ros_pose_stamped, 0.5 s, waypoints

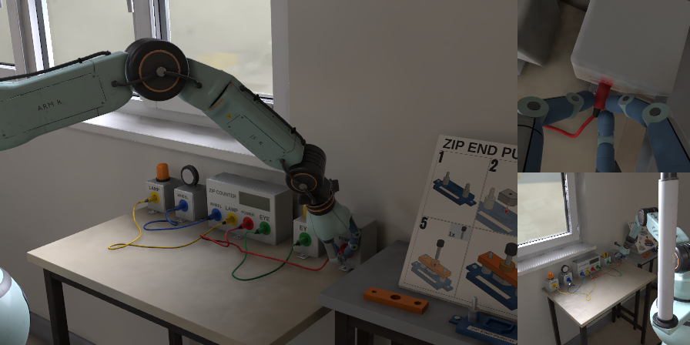R 674 -275 47, 49 3 -87, -6 -100 -6, 11, tips 0 -19 144, 8 6 146, -9 8 142. Base. Camera -390 -1087 653, 68 67 -30, 70 -72 -3
pose: {position: {x: 0.6738, y: -0.2753, z: 0.0467}, orientation: {x: -0.966, y: 0.036, z: -0.254, w: 0.023}}
gripper: {position: 0.0114}
thumb: {thumb_x: 0.0000, thumb_y: -0.0193, thumb_z: 0.1440}
index: {index_x: 0.0075, index_y: 0.0064, index_z: 0.1459}
middle: {middle_x: -0.0088, middle_y: 0.0079, middle_z: 0.1420}
base: {forward: 0.0000, left: 0.0000, turn_left: 0.000}

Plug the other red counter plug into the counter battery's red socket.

pose: {position: {x: 0.6313, y: -0.2785, z: 0.0953}, orientation: {x: -0.969, y: 0.037, z: -0.244, w: 0.026}}
gripper: {position: 0.0242}
thumb: {thumb_x: 0.0000, thumb_y: -0.0198, thumb_z: 0.1458}
index: {index_x: 0.0176, index_y: 0.0111, index_z: 0.1465}
middle: {middle_x: -0.0168, middle_y: 0.0101, middle_z: 0.1460}
